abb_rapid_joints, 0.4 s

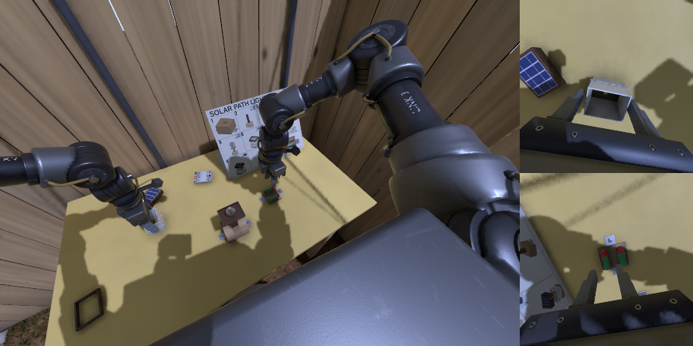R joints 106 29 -126 113 -59 2 75, 477 -229 87, 0 0 -100, -100 -10 0, 34. L joints 100 24 -126 102 -57 3 -96, 513 213 51, 0 0 -100, -99 -15 0, 77. Torso joints 781. Base. Camera 120 -30 622, 58 -25 -77, -40 -92 0
T_ROB_R: MoveAbsJ [105.7,28.6,-126.1,112.9,-58.5,2.3,75.1], vmax, fine, tool0;
T_ROB_R: g_MoveTo 33.7;
T_ROB_L: MoveAbsJ [100.0,24.0,-125.8,101.6,-57.4,2.8,-95.6], vmax, fine, tool0;
T_ROB_L: g_MoveTo 77.2;
Set_torso [781.2];
Set_base [0.0,0.0,0.0];

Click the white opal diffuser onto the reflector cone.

T_ROB_R: MoveAbsJ [105.7,28.5,-126.1,112.8,-58.5,2.4,75.0], vmax, fine, tool0;
T_ROB_L: MoveAbsJ [99.8,23.9,-125.9,101.4,-57.3,2.8,-95.7], vmax, fine, tool0;
T_ROB_L: g_MoveTo 53.7;
